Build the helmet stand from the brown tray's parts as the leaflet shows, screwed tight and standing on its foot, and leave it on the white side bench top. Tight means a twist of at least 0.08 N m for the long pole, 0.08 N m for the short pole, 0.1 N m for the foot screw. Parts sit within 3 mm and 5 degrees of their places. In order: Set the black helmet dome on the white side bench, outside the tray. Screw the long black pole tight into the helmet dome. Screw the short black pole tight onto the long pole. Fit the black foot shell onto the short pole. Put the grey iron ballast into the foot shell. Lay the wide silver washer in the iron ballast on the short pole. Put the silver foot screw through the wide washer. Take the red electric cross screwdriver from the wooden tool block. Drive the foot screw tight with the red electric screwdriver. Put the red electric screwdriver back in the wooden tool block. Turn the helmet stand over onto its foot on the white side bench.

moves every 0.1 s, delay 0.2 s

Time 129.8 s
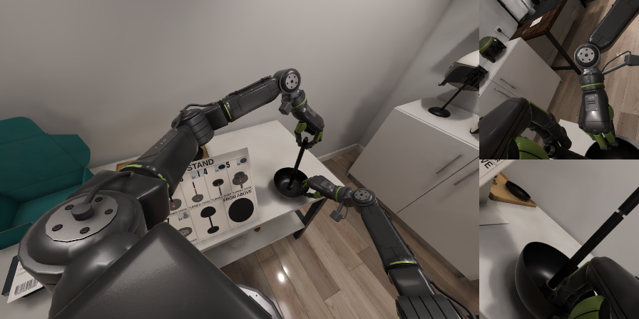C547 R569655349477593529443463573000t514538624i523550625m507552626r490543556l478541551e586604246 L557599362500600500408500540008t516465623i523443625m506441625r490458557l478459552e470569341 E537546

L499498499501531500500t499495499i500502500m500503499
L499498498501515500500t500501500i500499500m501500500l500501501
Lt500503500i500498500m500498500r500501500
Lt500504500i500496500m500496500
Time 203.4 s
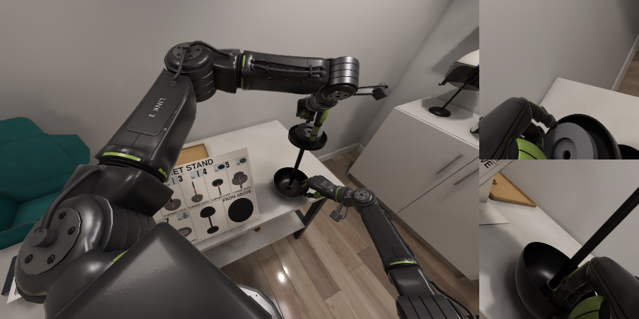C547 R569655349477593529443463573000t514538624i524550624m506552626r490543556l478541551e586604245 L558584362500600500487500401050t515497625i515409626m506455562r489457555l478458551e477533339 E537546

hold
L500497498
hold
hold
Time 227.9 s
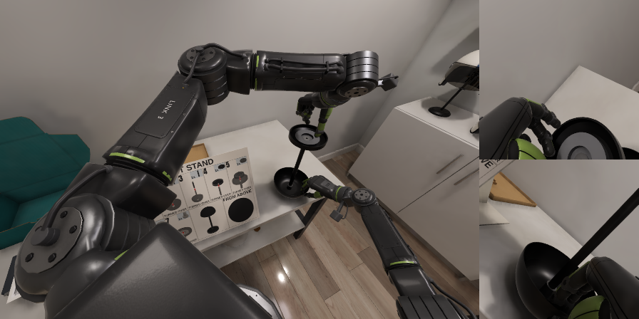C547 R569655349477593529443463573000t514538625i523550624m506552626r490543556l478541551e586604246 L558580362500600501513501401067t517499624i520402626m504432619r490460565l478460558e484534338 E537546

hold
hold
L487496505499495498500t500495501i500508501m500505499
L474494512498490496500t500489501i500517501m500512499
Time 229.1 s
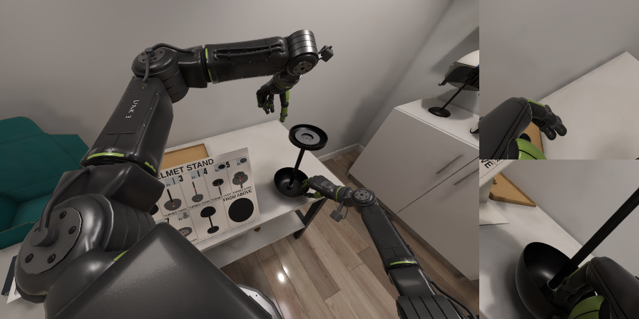C547 R569655349477593529443463573000t514538625i523550624m506552626r490543556l478541551e586604245 L528577376515599498550490414048t515486625i524425625m506421625r490460566l479461560e458536342 E537546

L454527507499484501500t500497500m500505500
L455528506499484501500t500496500
L455528506499485501500t501496499i500502500r500500499l500500499
L454529505498484501500t500499500i500501500m501500500r499500500l499500500
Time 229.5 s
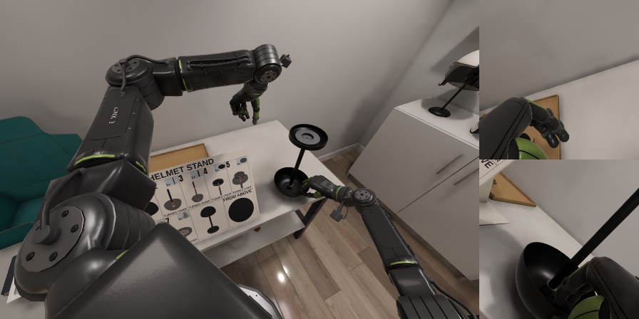C547 R569654349477593529443463573000t514538625i523550624m506552626r490543556l478541551e587604245 L507587381517599500569488429028t515475625i524433625m506431625r490460566l479461560e444541341 E537546

L453529503498483502500t500499500i500499500l500500501
L452528501499483502500i500499500r500500501l500500501e477510492
L453526499499483502500e478507491
Rt501512496 L453525497499482502500m499501500
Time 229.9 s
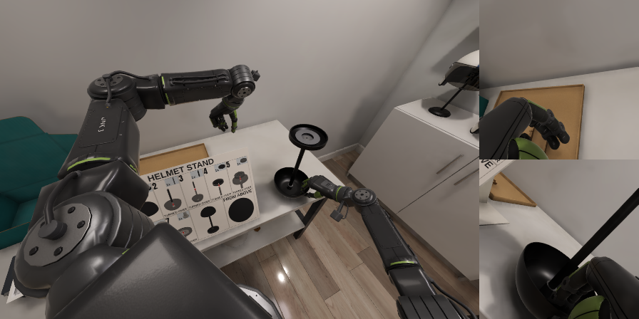C547 R569654349477593529443463573000t514538625i523550624m506552626r490543556l478541551e587604245 L488600384516599501584487448024t515473624i524434625m507433625r490460566l478461560e432548338 E537546

L453524495499481502500
L453523493499480502500
L454521491499481502500
L455520490499481502500
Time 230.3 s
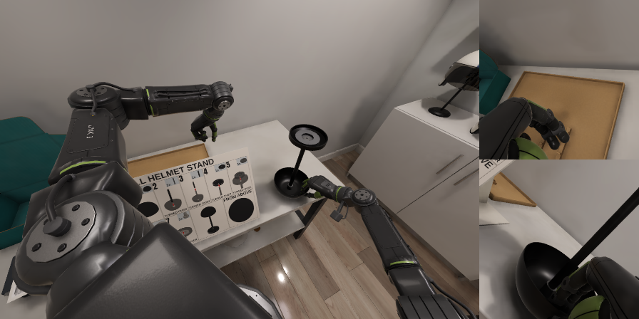C547 R569655349477593529443463573000t514538625i523550624m506552626r490543556l478541551e587604246 L467612384512599503595489472024t515472624i524434625m506434625r490460567l478461560e422551334 E537546

L456519489499481502500
L456518487498481503500
L456518485498481503500
L456517484499481502500
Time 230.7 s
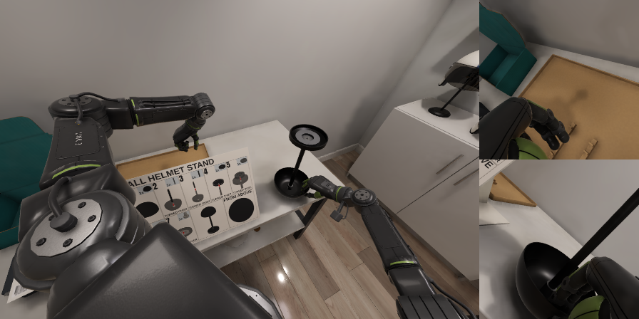C547 R569655349477593529443463573000t514538625i523550624m506552626r490543556l478541551e587604246 L447622380509600505600491501024t515472624i524434625m506434625r490460567l478461560e414554328 E537546

L454517481499481502500
L453517478498481502500
L454516476498482501500
L455514474499482501500
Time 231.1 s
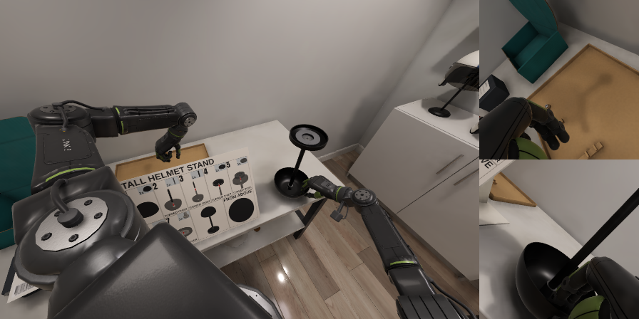C547 R569655349477593529443463573000t514538625i523550624m506552626r490543556l478541551e587604246 L428630374504600504596495529024t515472624i524434625m506434625r490460567l478461560e406556322 E537546

L455513471499483501500
L455512469498483501500
L456512469498484501500
Re499499501 L458512470499484501500e488499482
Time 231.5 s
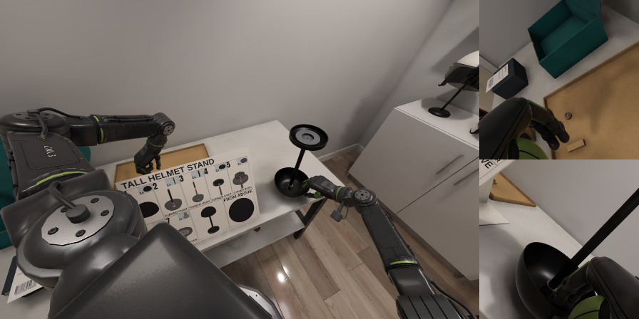C547 R570655349477593529443463573000t514538625i523550624m506552626r490543556l478541551e587604246 L408637363502600503584497554024t515472624i524434625m506434625r490460567l478461560e399555314 E537546

L465516475499487500500
L475521481499491500500
L487524489499495501500
L496524496
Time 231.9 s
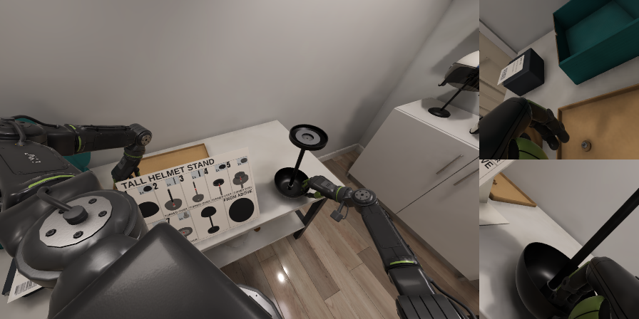C547 R570655349477593529443463573000t514538624i523550624m506552626r490543556l478541551e587604246 L391644351501600501570499571024t515472624i524434625m506434625r490460567l478461560e394554307 E537546

L500514499
hold
L500498498
hold
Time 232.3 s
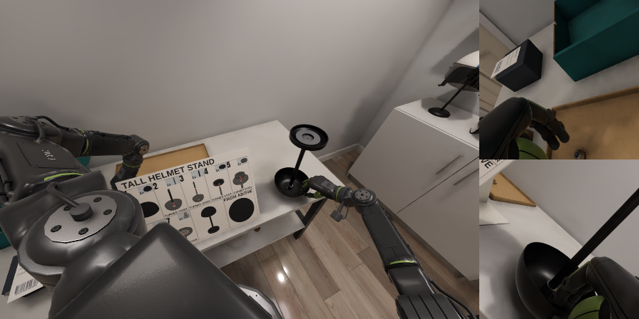C547 R570655349477593529443463573000t514538625i523550624m506552626r490543556l478541551e587604246 L387653348500600500567500574024t515472624i524434625m506434625r490460567l478461560e397555311 E537546

L500500499t500501500i500499500m500499500
L499507499
L497513498
L497514497t500501500
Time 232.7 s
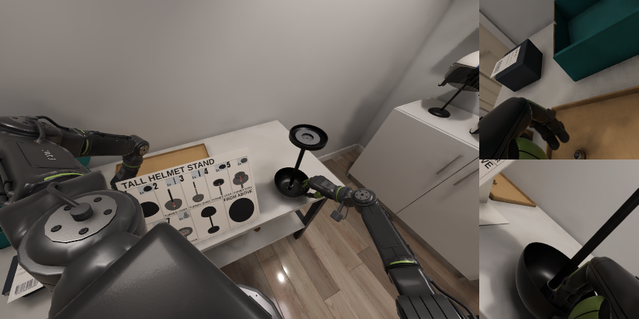C547 R570655349477593529443463573000t514538624i523550624m506552626r490543556l478541551e587604246 L387653349500600500567500574024t515472624i524433625m506434625r490460567l478461560e397555311 E537546

Rt503512496 L498513498
L499510498
L500508498
L500506498
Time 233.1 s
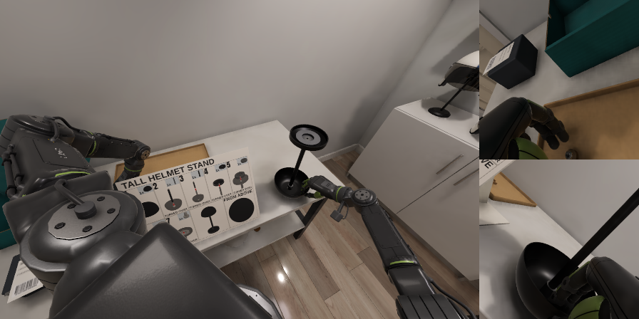C547 R570655349477593529443463573000t514538625i523550624m506552626r490543556l478541551e587604246 L386660348500600500567500574026t515474624i524433625m506433625r490460567l478461560e400557315 E537546

L500504499
L500501499
hold
hold
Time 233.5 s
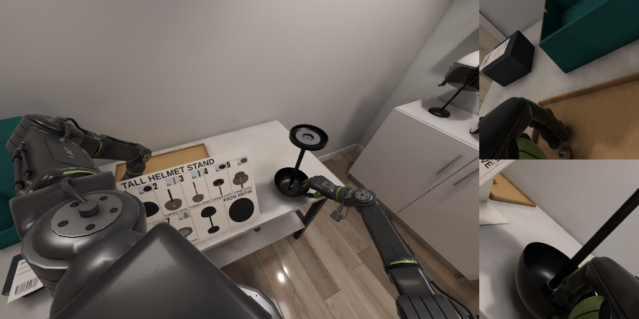C547 R570655349477593529443463573000t514538625i523550624m506552626r490543556l478541551e587604246 L386663348500600500567500574026t515474624i524433625m506433625r490460567l478461560e402558317 E537546

L500500498
L500501498
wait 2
L500499499t500497500i500501500m500501500r500500499l500500499
L500497499t501493498i500503499m500503499r500500497l500500497
L500495499t501492498i500504499l501500497
L501493498m500503499r500500497l501499497
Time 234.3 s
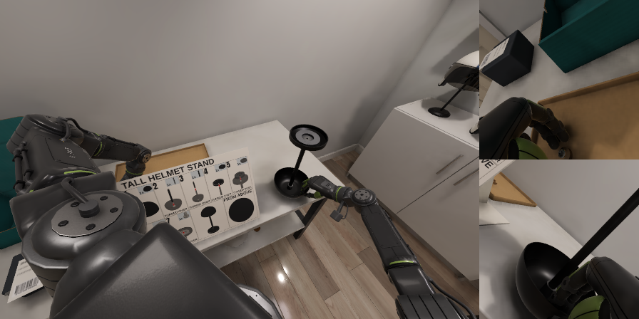C547 R569655349477593529443463573000t514538624i523550624m506552626r490543556l478541551e587604246 L385663348500600500567500574026t515473624i524433625m506433625r490460566l478461560e401558317 E537546

Lr500500497l501499498
Lt499504502i500498501m500499501r500500503l500500503
Lt499506502r500500502l500500502
Lr500500502l500500502
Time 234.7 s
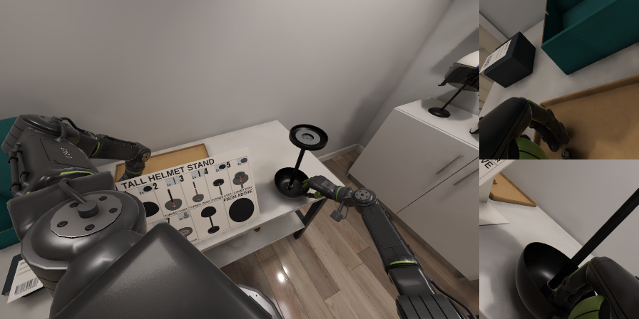C547 R570655349477593529443463573000t514538624i523550624m506552626r490543556l478541551e587604246 L386662348500600500567500574014t516466622i524437624m506437624r490460562l479460556e401558316 E537546

L500498499r500500501l500501501
Ll500501501
hold
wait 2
L500499499
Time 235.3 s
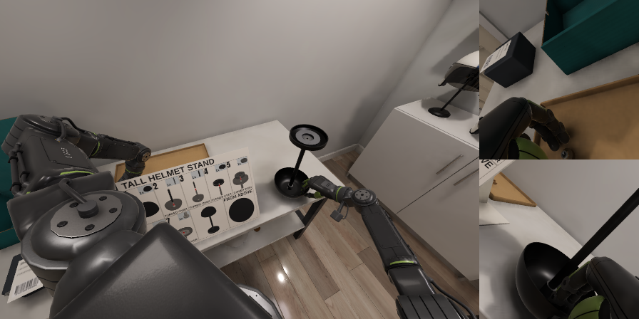C547 R570655349477593529443463573000t514538624i523550624m506552626r490543556l478541551e587604246 L386662348500600500567500574022t515472624i524435625m506435625r490460566l479461559e401558316 E537546

L500500499t500495500i500505500m500505500
hold
Lt500495500i500505500m500505500
Lt500495500i500505500m500505500
Lt500495500i500505500m500505500
Lt500495500i500506500m501500500
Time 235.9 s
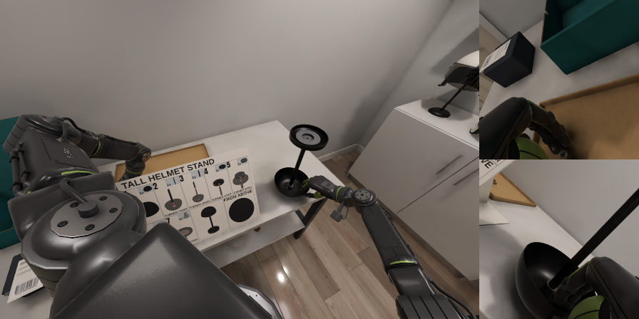C547 R570655349477593529443463573000t514538624i523550624m506552626r490543556l478541551e587604246 L386662348500600500567500574012t515467624i524439625m506440625r490460566l479461559e401558316 E537546

Lt500495500i500506500
Lt500498499i500501499m500502499
Lm499504499
Lm500503499r500499499l500500499
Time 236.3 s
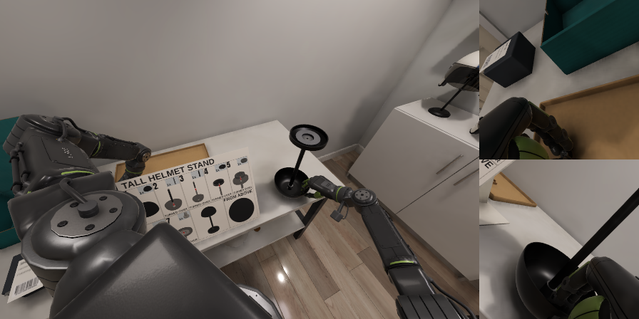C547 R570655349477593529443463573000t514538624i523550624m506552626r490543556l478541551e587604246 L386662348500600500567500574004t515462625i524445626m507441626r490460566l479461559e401558316 E537546

hold
Lt501499500
hold
hold
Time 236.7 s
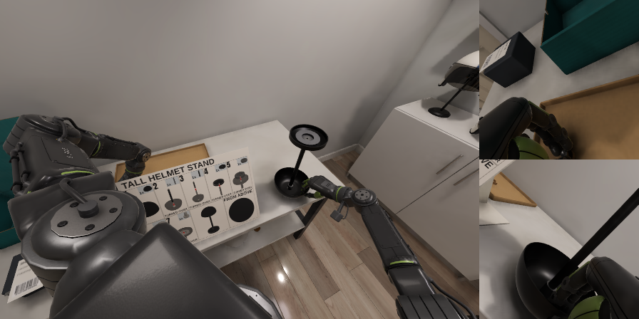C547 R570655349477593529443463573000t514538624i523550624m506552626r490543556l478541551e587604246 L386662348500600500567500574004t515463624i524445625m507442626r490459565l478461559e401558316 E537546

hold
hold
L501497499
L501496499
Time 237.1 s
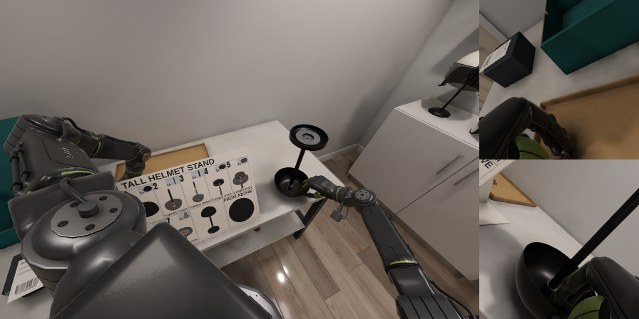C547 R570655349477593529443463573000t514538624i523550624m506552626r490543556l478541551e587604246 L386662348500600500567500574005t515463625i524444625m507442626r490459565l478461558e401558316 E537546

Rt501512495i499494497 L500495499
L500493498
L500492498
L500493498t500498499
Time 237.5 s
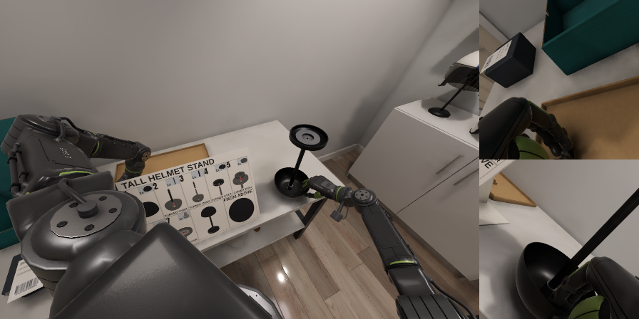C547 R570655349477593529443463573000t514538624i523550624m506552626r490543556l478541551e587604246 L386661348500600500567500574004t516463625i524444625m507443625r490459565l478461558e400557316 E537546

L500495498
hold
hold
hold
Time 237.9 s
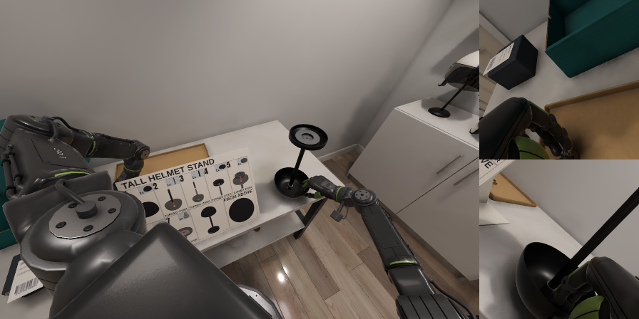C547 R570655349477593529443463573000t514538624i523550624m506552626r490543556l478541551e587604246 L386659348500600500567500574004t516463624i524444625m507443625r490459565l478461558e399556314 E537546

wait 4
L501489499
L502479499500501499500
R500498498 L506477501499506497500
L511480504497510494500
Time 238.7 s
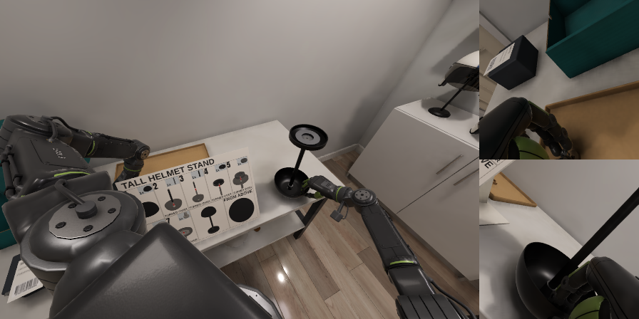C547 R570655349477593529443463573000t514538624i523550624m506552626r490543556l478541551e587604246 L386657348500600500567500574004t516463624i524444625m507443625r490459565l478461558e398556313 E537546

L515485507496513492500
L516489508495515491500
L518491508495516490500
L519490508496515490500
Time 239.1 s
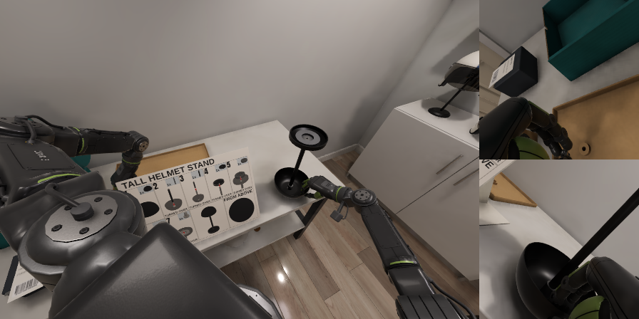C547 R570655349477593529443463573000t514538624i523550624m506552626r490543556l478541551e587604246 L390649350507600496576497565004t516463624i524444625m507443625r490459565l478461558e395554309 E537546

L521488508497515491500
Rt502512496i498493497 L524486509498516491500
L528484509499516491500
L533480510501516492500
